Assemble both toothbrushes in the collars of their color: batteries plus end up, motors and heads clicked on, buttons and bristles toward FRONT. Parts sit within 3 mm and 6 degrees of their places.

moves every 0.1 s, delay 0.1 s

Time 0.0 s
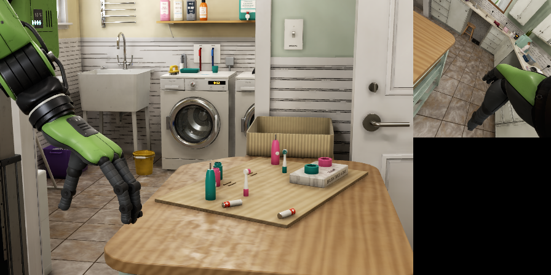C512 R455571450500600500593500463096t515488623i521606624m504606625r487607622e393461454

hold
B495500500
B482500500
B468500500
B463500500
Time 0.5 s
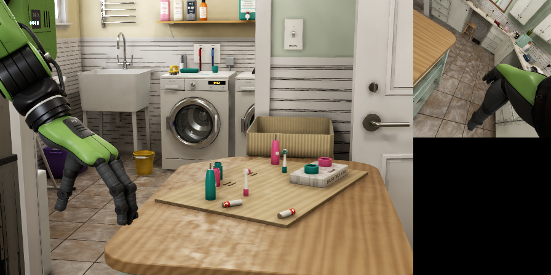C512 R452572451499600500593501463096t515488623i521606624m504606625r487607622e391461455

B469500500
B484500501
B496500505
B502500514
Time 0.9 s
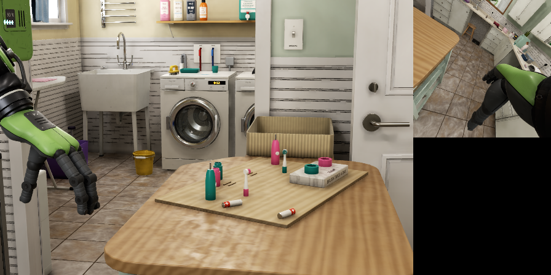C512 R439570456501600500593499463096t515488623i521606624m504606625r487607622e379461460

B502500525
R499499502 B501500536
B499500545
R500499502 B499500554
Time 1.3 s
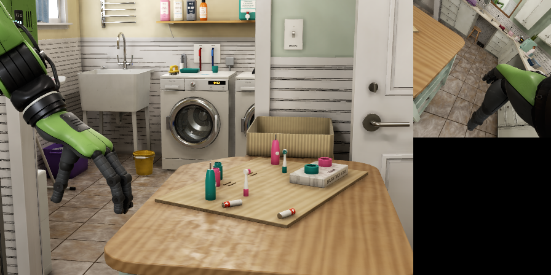C512 R452571462500600500596500470096t515488623i521606624m504606625r487607622e388461461

B500500562
R503501500 B500500569
B500500574
B500500577
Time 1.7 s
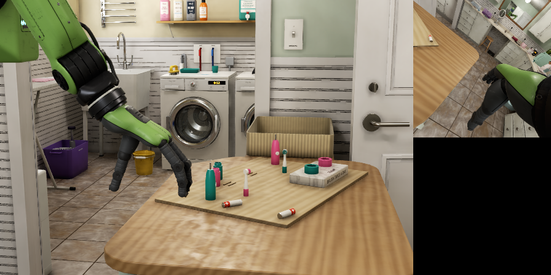C512 R474571481500600500599500489096t515488623i521606624m504606625r487607622e410460468

B500500580
R500499501 B500500580
B500500580
B500500578
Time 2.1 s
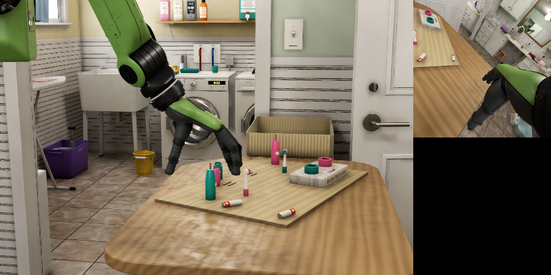C512 R495571510500600500599500513096t515488623i521606624m504606625r487607622e437460482

B500500574
B500500569
B500500562
R499500499 B500500555
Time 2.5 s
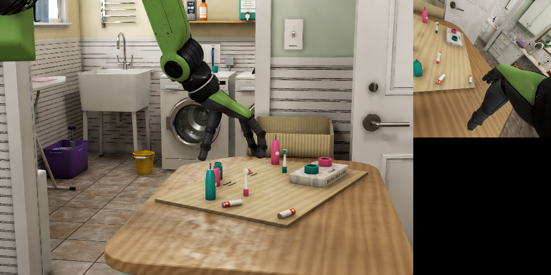C512 R508571541500600500594500534096t515488623i521606624m504606625r487607622e458460501

B500500546
B500500537
B500500526
R500500499 B500500515
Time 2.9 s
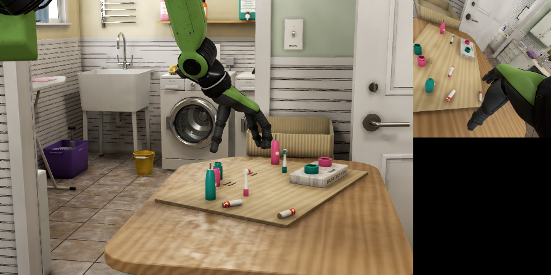C512 R513571560500600500589500546096t515488623i521606624m504606625r487607622e469460515

R500500498
hold
hold
hold
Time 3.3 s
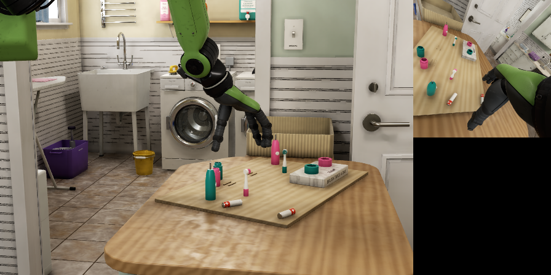C512 R513571562500600500588500547096t515488623i521606624m504606625r487607622e471461517

hold
hold
hold
Ri501500500r500487501
Ri502500500m501500500r500460494
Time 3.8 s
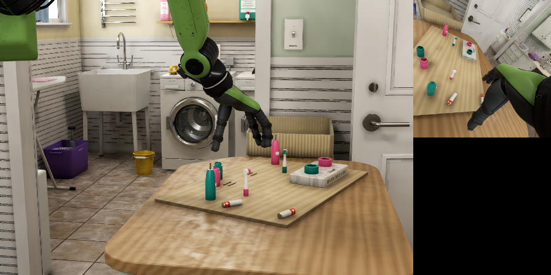C512 R513571562500600500588500547096t515488623i521606624m504606625r487607622e471461517

Rm502500500r502439468
Ri502500500m502500500r503448451
Rr503475452
hold
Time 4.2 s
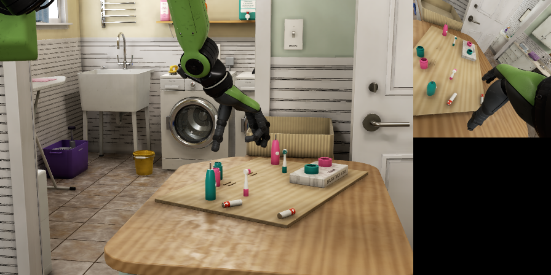C512 R513571562500600500588500547096t515488623i523605624m506606625r489545594e471461517

Rr500501491
Rt500501501i500497501m500498500r500500497
R496498497501500498500t500510501i500487501m500490500
R491496493504500496500t500511501i500486501m500488500
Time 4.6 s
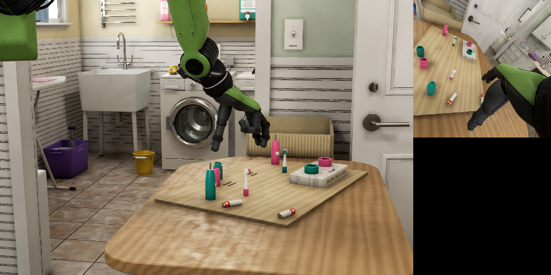C512 R513571562500600500588500547096t515488623i524605625m506606625r490541567e471461517

R485495491506501494500t500515501i500488500m500488500
R482495490507501492500t500513500i500490499m500488500
R482496493508502491500t500513500i500489500m500488500
R483499498508502490500t500513500i500488500m500488500
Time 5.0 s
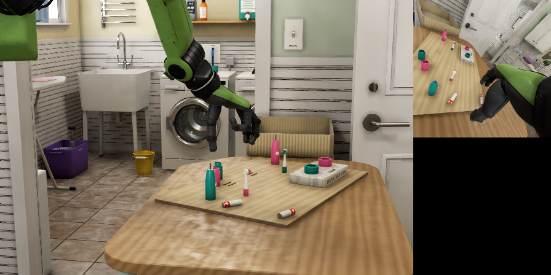C512 R508569559509599507588489546071t515504624i524588625m506591625r490540566e460469500

R485502502507502490500t500512500i500489500m500488500
R486504505506503491500i500495500m500495500
R488506508505504491500t500502500i500497500m500495500
R489507512504504492500t500498500m500499500
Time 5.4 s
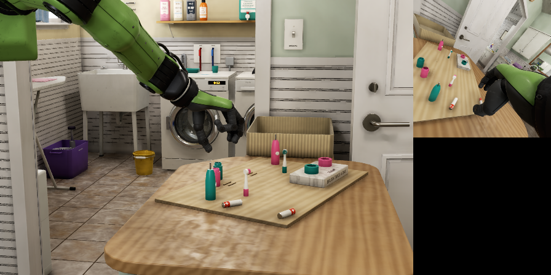C512 R502569559523596516587472541043t515518624i524575625m506577625r490540566e440495483

R491508515503505493500t500502500i500497500m500497500
R493510519502505494500t500499500i500499500m501500500
R494511523501505495500t500506499i500497499m500497499
R496512527500504497500t500501500i500501500m500499500
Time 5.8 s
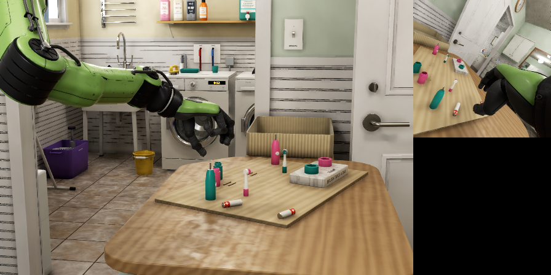C512 R499572565535592518586461533040t515519624i524573625m506575625r490540566e421528487

R498513532498504499500
R501514537497503501500
R503515543496501504500
R504516548496499507500
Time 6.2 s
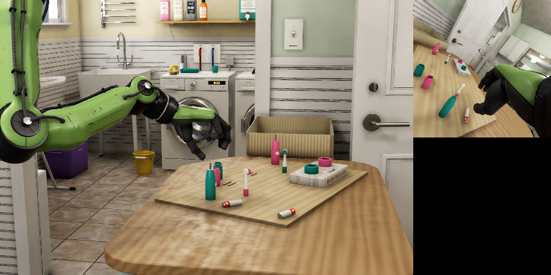C512 R499578578538591514587459529039t515520624i524574625m506574625r490540566e408557512

R505516552495497510500
R506516553494494513500
R507516550494493514500
R506515544494492514500
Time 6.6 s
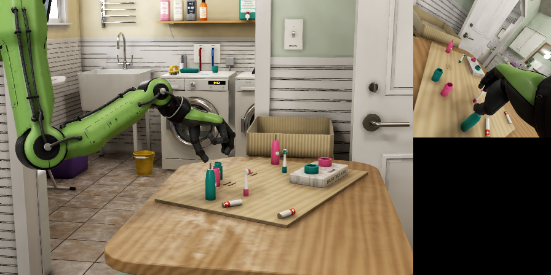C512 R501585599524597509590474535039t515520624i524574625m506574625r490540566e411569547

R504513535494493512500
R502512525495494510500
R501509516496496507500
R500506510498497505500
